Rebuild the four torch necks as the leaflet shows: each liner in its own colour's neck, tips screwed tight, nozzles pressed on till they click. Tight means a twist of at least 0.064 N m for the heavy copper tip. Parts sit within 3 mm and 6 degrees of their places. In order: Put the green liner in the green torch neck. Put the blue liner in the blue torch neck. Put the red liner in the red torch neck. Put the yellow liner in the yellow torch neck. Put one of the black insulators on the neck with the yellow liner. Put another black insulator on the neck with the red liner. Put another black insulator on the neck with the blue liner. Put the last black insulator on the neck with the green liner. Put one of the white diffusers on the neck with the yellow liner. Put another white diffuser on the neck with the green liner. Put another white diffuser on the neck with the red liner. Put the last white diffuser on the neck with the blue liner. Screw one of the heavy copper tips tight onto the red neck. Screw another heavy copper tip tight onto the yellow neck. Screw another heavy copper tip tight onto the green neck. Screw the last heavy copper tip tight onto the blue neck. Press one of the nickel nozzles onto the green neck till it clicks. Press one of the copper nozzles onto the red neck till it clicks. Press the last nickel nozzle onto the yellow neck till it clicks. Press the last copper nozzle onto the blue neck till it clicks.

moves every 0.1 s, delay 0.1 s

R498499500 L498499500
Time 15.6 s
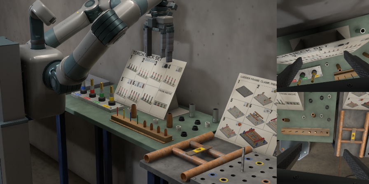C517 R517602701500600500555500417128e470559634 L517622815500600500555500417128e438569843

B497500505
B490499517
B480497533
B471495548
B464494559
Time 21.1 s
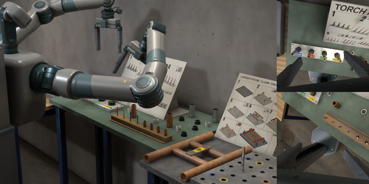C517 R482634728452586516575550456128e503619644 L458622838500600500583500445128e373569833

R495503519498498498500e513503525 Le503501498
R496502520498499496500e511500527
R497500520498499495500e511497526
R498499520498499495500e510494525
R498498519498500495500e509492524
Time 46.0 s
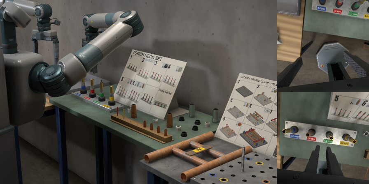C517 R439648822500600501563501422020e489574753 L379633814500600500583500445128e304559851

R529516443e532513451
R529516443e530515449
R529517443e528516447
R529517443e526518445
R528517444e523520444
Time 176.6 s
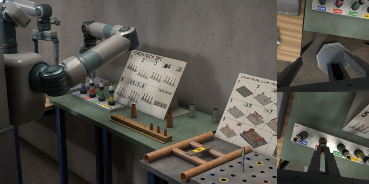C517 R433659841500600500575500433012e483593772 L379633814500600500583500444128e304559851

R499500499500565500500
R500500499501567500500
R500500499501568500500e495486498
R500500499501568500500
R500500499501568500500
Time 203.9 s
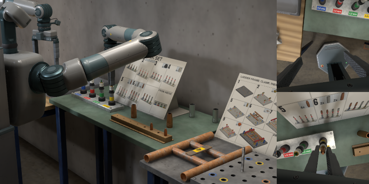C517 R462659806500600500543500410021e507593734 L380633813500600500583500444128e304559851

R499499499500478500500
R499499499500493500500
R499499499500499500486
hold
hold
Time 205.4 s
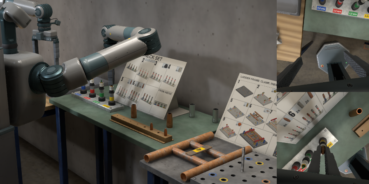C517 R462659806500600500468500405012e506590734 L380633813500600500583500444128e304560851

R499499500500568500500e495484499
R500499500501568500500
R500499500501568500500
R500499500501568500500e493485499
R500499500500568500500
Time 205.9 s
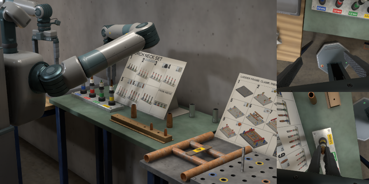C517 R462659806500600500402500480012e504583733 L380633813500600500583500444128e304559851

R500499500500568500500
R500499500501568500500e492483499
R500499500501568499500
R500499500500568499500
R500499500500568500500e489481501
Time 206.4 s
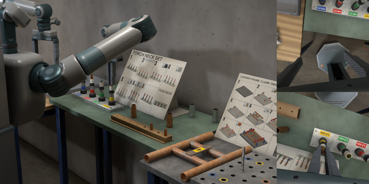C517 R462659806500600500433500575012e501576732 L380633813500600500583500444128e304559851

R500499500500568500500
R500499500500568499500
R500499499500568499500
R500499499500564500500e485480502
R500499499500544500500
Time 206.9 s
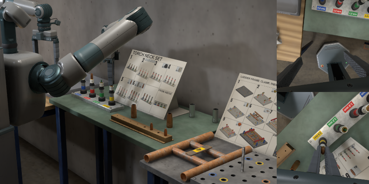C517 R462659806500600500531500595012e496567732 L380633813500600500583500444128e304559851

R500499499500522499500
R500499499500507499500
L500499499
hold
R500499499500500500510
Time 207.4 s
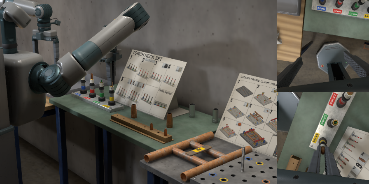C517 R462659806500600500557500582012e493563732 L380633814500600500583500444128e304559851

R500499499500500500509
hold
hold
R500499499500496499500
R499499499500477499500
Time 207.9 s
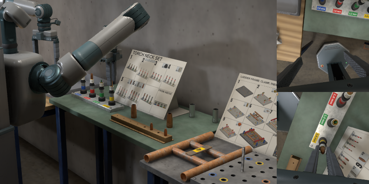C517 R462659806500600500557500582021e493563732 L380633813500600500583500444128e304559851

R499499499500455500500
R499499499500439500500
R500500499500433500500
R500500500500432500500e512521502
R499499500500432500500
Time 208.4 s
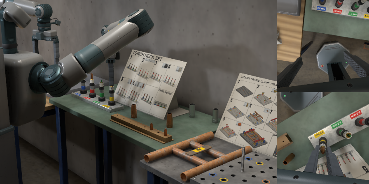C517 R462659806500600500486500599021e497569732 L380633813500600500583500444128e304559851

R499499500500432500500
R499499499500432500500
R500500499500433500500e509518502
R500499499500433500500
R499499499500432500500
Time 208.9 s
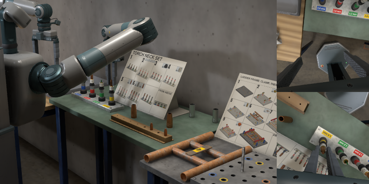C517 R462659806500600500407500538021e502578732 L380633813500600500583500444128e304559851

R499499499500432500500e507517503
R499500499500432500500
R499500499500432500500
R499499499500432500500e505515503
R499499499500432500500
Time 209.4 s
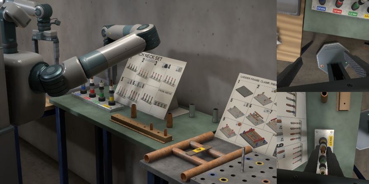C517 R462659806500600500421500439021e505585733 L380633813500600500583500444128e304559851

R499499500500432500500
R499500499500432500500e503514504
R500499499500432500500
R500499499500432499500
R499499499500433499500e503513504
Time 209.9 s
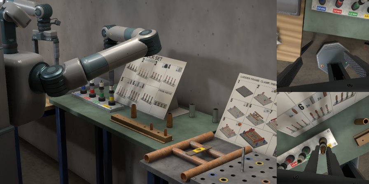C517 R462659806500600500513500401021e507591734 L380633814500600500583500444128e304559851

R499500499500436499500
R499499500500455500500
hold
hold
R499499499500499500486
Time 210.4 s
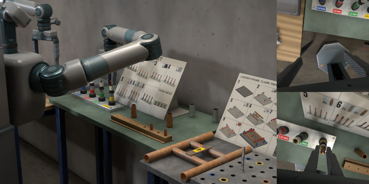C517 R462659806500600500574500433021e508596735 L380633813500600500583500444128e304559851

hold
hold
hold
R499499499500504500495
R499499499500523500500e498494501
R499499499500545500500
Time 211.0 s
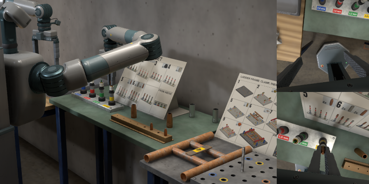C517 R462659806500600500572500431012e508596735 L380633813500600500583500444128e304559851

R499499499500561500500
R499499499500566500500e496488499
R499499499500568500500
R499499499500568500500
R499499499500568500500e496487499
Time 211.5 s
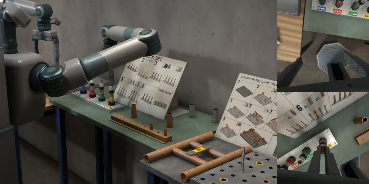C517 R462659806500600500488500401012e507591734 L380633813500600500583500444128e304559851

R499499499500568500500
R499499500500568500500e495485499
R499499500500568500500
R499499500501568500500e494485499
R500499500501568500500
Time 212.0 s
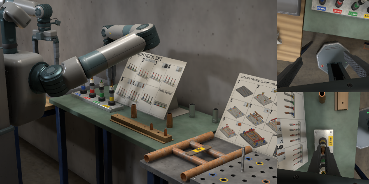C517 R462659806500600500408500460012e505585733 L380633813500600500583500444128e304559851

R500499500501568500500
R500499500500568500500e492484500
R500499500500568500500
R500499500500568500500
R500499500500568499500e490482501
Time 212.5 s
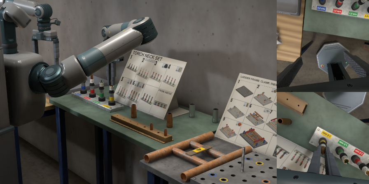C517 R462659806499600500419500559012e502578732 L380633813500600500583500445128e304560851

R500499500500568499500
R500499500500568499500
R501499500500568500500e488480501
R501499500500568500500
R501499499500564499500
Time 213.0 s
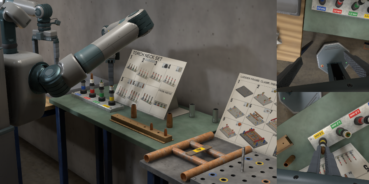C517 R462659806499600500511500599012e497570732 L380633813500600500583500444128e304559851

R501499499500545499500
hold
hold
hold
hold
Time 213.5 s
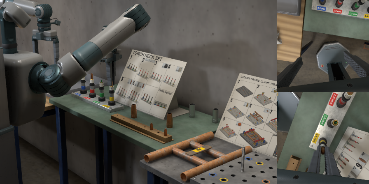C517 R462659806499600500557500582012e494564732 L380633814500600500583500445128e304559851

R501499499500500499510
R501499499500500499509
hold
R499499499500499500500
R499499499500496500500
R499499499500478500500
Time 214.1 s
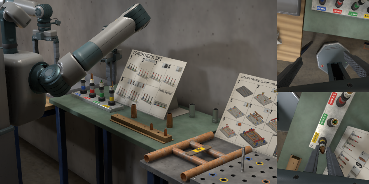C517 R462659806500600500557500582021e493564732 L380633813500600500583500444128e304559851

R499499499500458500500
R499500499500443500500e511518502
R500500499500438500500
R500500499500437500500
R499499499500437500500
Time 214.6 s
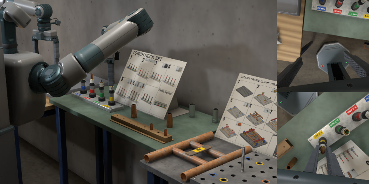C517 R462659806500600500500500600021e497569732 L380633813500600500583500444128e304559851

R499499499500437500500e509518502
R499499499500437500500
R499499500500437500500
R500499499500437500500e508517503
R499499499500437500500
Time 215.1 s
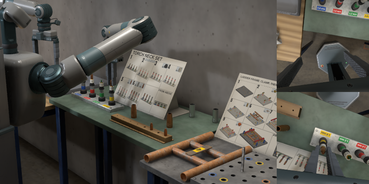C517 R462659806500600500418500557021e501578732 L380633813500600500583500444128e304560851

R499499499500437500500
R499500499500437500500e506516503
R499500500500437500500
R500499499500437500500
R499499499500437500500e504513503
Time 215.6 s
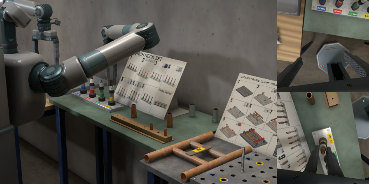C517 R462659806500600500406500465021e504584733 L380633813500600500583500444128e304559851

R499499499500437500500
R499499500500437500500
R499500499500437500500e503513504
R500499499500437500500
R499499499500437500500
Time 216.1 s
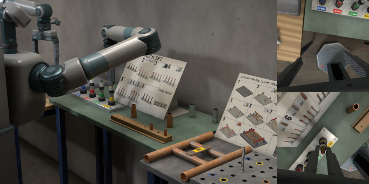C517 R462659806500600500476500403021e506590734 L380633813500600500583500444128e304559851

R499499499500437500500e502511504
R499500500500437500500
R500499499500437499500
R500499499500437499500
R499499499500440500500e502511503
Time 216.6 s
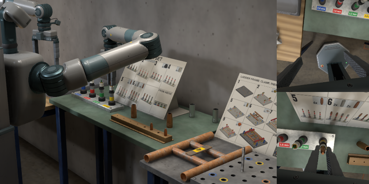C517 R462659806500600500567500425021e508595734 L380633813500600500583500444128e304559851

R499500499500458500500
hold
hold
R499499499500499499479
hold
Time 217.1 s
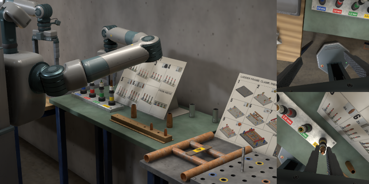C517 R462659806500600500596500473021e508598735 L380633813500600500583500444128e304559851

hold
R500499499500500500500
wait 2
R500499499500521500500
R500499499500543500500
R500499499500559500500e497490500
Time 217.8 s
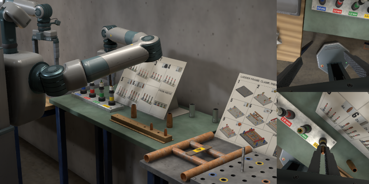C517 R462659806500600500592500461012e508598735 L380633813500600500583500445128e304559851

R500499499500563500500
R500499499500563500500
R500499499500563500500e497488499
R500499499500564500500
R500499499500564500500
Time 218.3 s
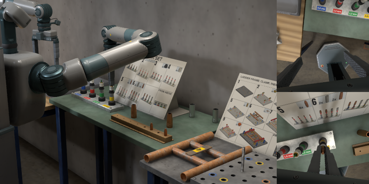C517 R462659806500600500522500402012e507593734 L380633814500600500583500444128e304559851

R500499499500564500500e496488499
R500499499501564500500
R500499499501564500500
R500499499500563500500e495487499
R500499499500563500500
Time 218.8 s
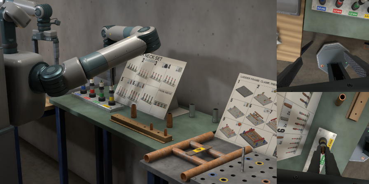C517 R462659806500600500431500427012e506588733 L380633814500600500583500444128e304559851

R500499499500564500500
R500499499500564500500e494486500
R500499499500564500500
R500499499500563500500
R500499499500563500500e493484500
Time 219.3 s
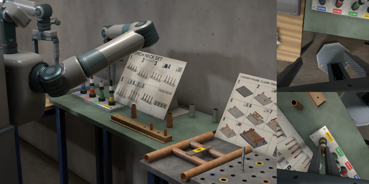C517 R462659806500600500401500516012e503582732 L380633813500600500583500444128e304559851

R500499499500563500500
R500499499500563499500
R500499499500563499500
R500499499500563500500e489482501
R500499499500564500500
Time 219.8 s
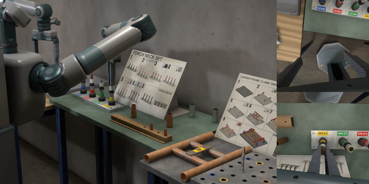C517 R462659806500600500457500590012e500575732 L380633813500600500583500444128e304559851

R500499499500564500500
R500499499500564499500
R499499499500560500500
R499499500500542500500
R499499500500522500500
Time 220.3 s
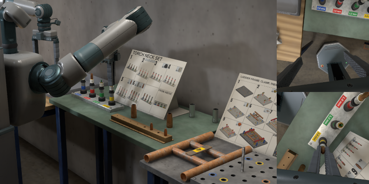C517 R462660806500600500547500588012e495567732 L380633813500600500583500444128e304559851

hold
hold
hold
R500499500500500500514
hold
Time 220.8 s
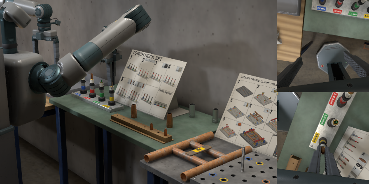C517 R462660806500600500557500582017e494565732 L380633813500600500583500444128e304559851

R499499499
hold
R499497498
R499489499501495500500
R500478498500488500500
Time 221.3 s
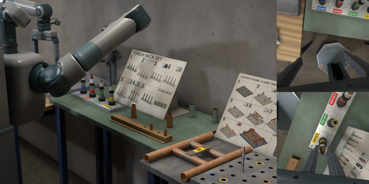C517 R462659806500600500557500582026e494565732 L380633813500600500583500445128e304559851

R502462496500479500500
R505450490500471500500e500491482
R511449477500466500500
R519456464500464500500
R526472452500463500500
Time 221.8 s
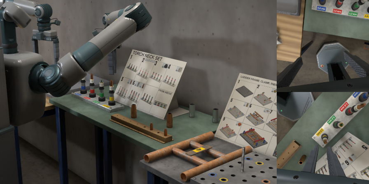C517 R464641802500600500522500598026e495562724 L379633814500600500583500444128e304559851

R531486446500463500500
R532498443499463499500
R532505442499463499500
R531510443499463499500e518534444
R531514443499464500500
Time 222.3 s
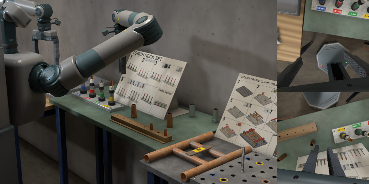C517 R478637778500600501466499594026e505572700 L380633813500600500583500444128e304559851

R531517444499464500500
R531519444499463500500
R530520445499463499500
R530521445499463499500
R529522445499464499500
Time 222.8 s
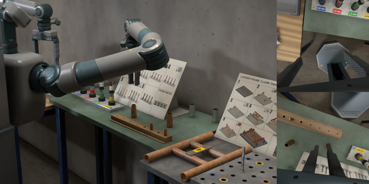C517 R492645753500600501421499561026e510591674 L380633813500600500583500444128e304560851

R529522445499463500500
R529522446499463500500
R530522446499463499500
R530523446499463499500
R530523446499463499500
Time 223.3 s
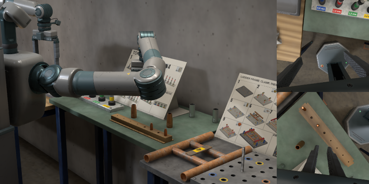C517 R506656729500600501400499509026e506614651 L380633813500600500583500444128e304560851

R529523447499464499500e478545465
R529523447499464499500e477541468
R529524448500464499500e475535470
R528525450499465500500e474522469
R522522460499471499500e478510474
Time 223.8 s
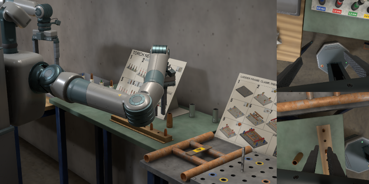C517 R519667706499600501411500454026e496634634 L380633813500600500583500444128e304559851

R515517472499478499500e484501481
R507510486
R503504495
hold
hold
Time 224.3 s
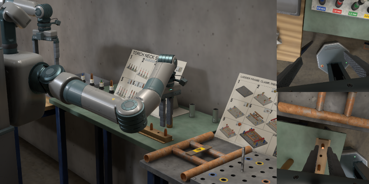C517 R525673697500600500425500434026e489636626 L380633813500600500583500445128e304560851

hold
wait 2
R498498500500499500500
hold
hold
R498499500
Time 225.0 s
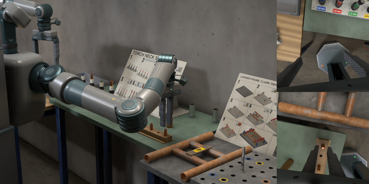C517 R525673697500600500425500434026e489636626 L380633813500600500583500444128e304560851

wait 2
R498510500
R498521500e494496493
R498528500e493491491
R499527500e494489492
R499518500
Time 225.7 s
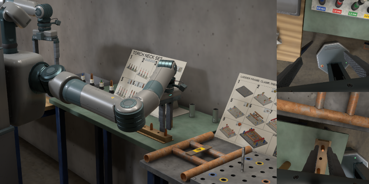C517 R524680697499600500425499434026e488635624 L380633813500600500583500445128e304559851

hold
hold
R499499499500500499481
hold
hold
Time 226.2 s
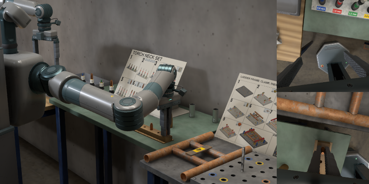C517 R524684697500600500425500434012e487633623 L380633813500600500583500444128e304560851

hold
R499498500500500500495
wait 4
R498489500500495500500
R497478502500490500500
R492463512500481500500
R485455523500474500500
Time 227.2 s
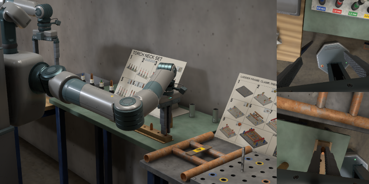C517 R524681697500600500429500430012e487633623 L380633813500600500583500444128e304560851

R477455535500470500500
R472461544500468500500
R468468550500468501500
R466473552500467501500
R465477553500467501500
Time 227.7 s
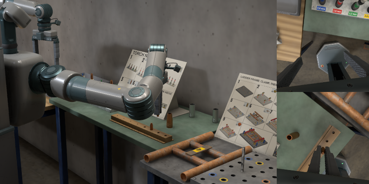C517 R515663712501600500466500406012e497626635 L380633813500600500583500445128e304560851

R465480554500467500500
R465482555500468500500e525472553
R464484556500468501500e523471555
R465485556501468501500e519470557
R464486556501468501500e516472560
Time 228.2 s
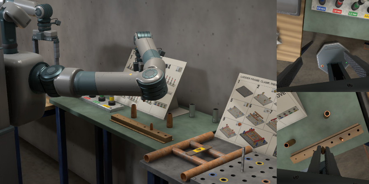C517 R501655737501600499515499401012e509614657 L380633813500600500583500444128e304559851

R464488556501468500500e513474562
R464488556501468500500e509474565
R464489556501467500500
R464490557501467501500
R464491557500468500500
